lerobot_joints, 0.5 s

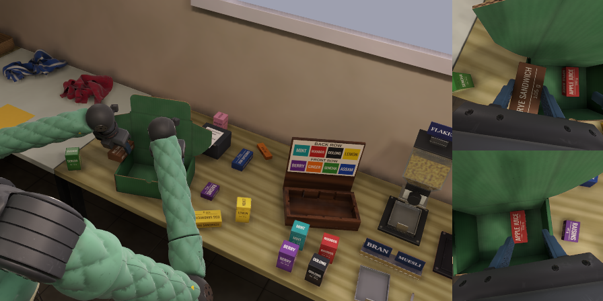R joints 26 21 -26 109 22 -99 17, 785 -173 125, 40 4 -92, 23 -97 6, 58. L joints 47 26 -60 107 -148 93 59, 774 18 134, 42 -2 -91, -5 -100 0, 51. Torso joints 749. Base. Camera -294 -667 1143, 75 21 -63, 31 -95 5
{"right_j1.pos": 25.6, "right_j2.pos": 21.4, "right_j3.pos": -25.8, "right_j4.pos": 109.3, "right_j5.pos": 22.2, "right_j6.pos": -99.5, "right_j7.pos": 17.4, "right_grip.pos": 53, "left_j1.pos": 46.8, "left_j2.pos": 26.0, "left_j3.pos": -60.1, "left_j4.pos": 107.1, "left_j5.pos": -148.2, "left_j6.pos": 93.4, "left_j7.pos": 58.6, "left_grip.pos": 47, "t1.pos": 749.1, "forward.pos": 0.0, "left.pos": 0.0, "turn_left.pos": 0.0}

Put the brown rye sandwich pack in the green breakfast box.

{"right_j1.pos": 29.6, "right_j2.pos": 31.4, "right_j3.pos": -27.1, "right_j4.pos": 109.0, "right_j5.pos": 31.8, "right_j6.pos": -102.8, "right_j7.pos": -1.7, "right_grip.pos": 53, "left_j1.pos": 55.5, "left_j2.pos": 19.1, "left_j3.pos": -71.8, "left_j4.pos": 101.5, "left_j5.pos": -146.6, "left_j6.pos": 95.9, "left_j7.pos": 77.2, "left_grip.pos": 43, "t1.pos": 749.1, "forward.pos": 0.0, "left.pos": 0.0, "turn_left.pos": 0.0}
